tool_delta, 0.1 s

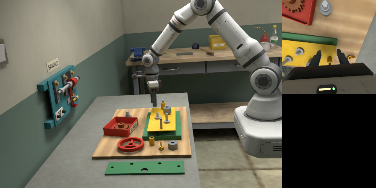R 27 487 1455, 0 100 0, -10 0 99, 54. Base. Camera 589, -2 29 96, 100 8 0

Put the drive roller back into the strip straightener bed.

R552499503500500475501 B500500500
